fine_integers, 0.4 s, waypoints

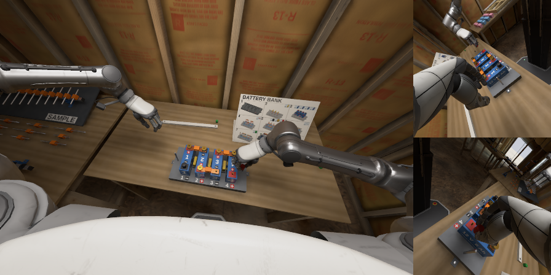R 389 -131 178, 1 -1 -100, -17 99 -1, 14, tips 16 33 135, 26 63 136, 7 63 135, -11 47 61. L 506 299 263, 0 0 -100, 20 98 0, 28, tips 15 -28 134, 26 -72 135, 7 -73 135, -11 -44 71. Base. Head 5 55. Camera 127 7 760, 57 5 -82, 9 -100 0
38852,-13051,17821,-2707,31241,-115,1388,1562,3296,13459,2593,6306,13564,660,6302,13502,-1084,4660,6051,50586,29902,26260,3120,31248,-62,2814,1487,-2826,13438,2558,-7243,13515,695,-7276,13523,-1075,-4385,7079,0,0,0,929,9615

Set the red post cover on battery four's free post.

37527,-9498,15622,-4227,31105,51,0,1566,4613,13040,2433,5524,13292,640,5832,13309,-1083,4668,6053,50603,29968,26233,3117,31246,-75,2831,1454,-2793,13361,2556,-7248,13513,641,-7286,13489,-1073,-4366,7020,-9,5,0,949,9615
